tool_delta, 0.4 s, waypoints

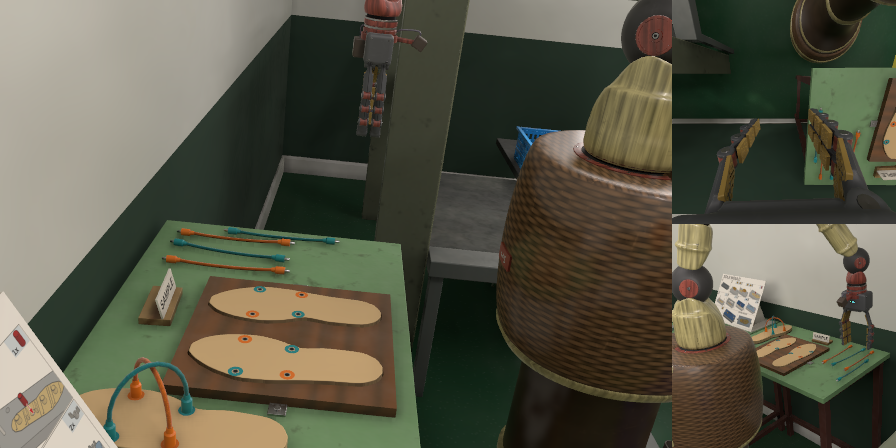R 99 365 1344, -1 100 1, 0 1 -100, 77. Camera 589, 4 41 91, 100 -9 0

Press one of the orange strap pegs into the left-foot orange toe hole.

R384590548500496501449
